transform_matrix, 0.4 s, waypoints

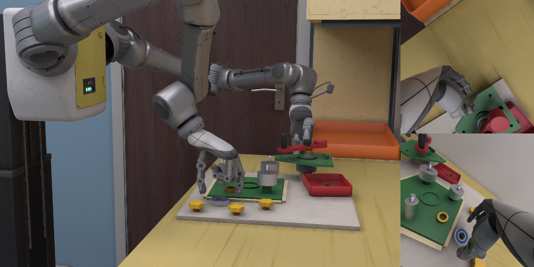R 492 -141 50, 2 0 -100, 100 -9 2, 45, tips 12 9 134, 16 93 135, 7 47 80, -11 43 71. L 691 214 76, 4 -85 -53, 3 -53 85, 24, tips 15 -30 135, 26 -70 135, 7 -71 136, -11 -44 71. Base. Camera 675 -1395 411, -18 97 -18, 98 18 0
right matrix: 0.089 0.996 0.020 0.492 0.996 -0.089 -0.001 -0.141 0.001 0.020 -1.000 0.050; gripper: 0.045; thumb: 0.012 0.009 0.134; index: 0.016 0.093 0.135; middle: 0.007 0.047 0.080; ring: -0.011 0.043 0.071
left matrix: 0.999 0.026 0.039 0.691 0.047 -0.530 -0.847 0.214 -0.001 0.848 -0.531 0.076; gripper: 0.024; thumb: 0.015 -0.030 0.135; index: 0.026 -0.070 0.135; middle: 0.007 -0.071 0.136; ring: -0.011 -0.044 0.071
base: 0.000 0.000 0.000

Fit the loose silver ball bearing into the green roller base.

right matrix: 0.089 0.996 0.020 0.493 0.996 -0.089 -0.001 -0.142 0.001 0.020 -1.000 0.033; gripper: 0.040; thumb: 0.012 0.012 0.134; index: 0.016 0.087 0.135
left gripper: 0.023; thumb: 0.015 -0.031 0.134
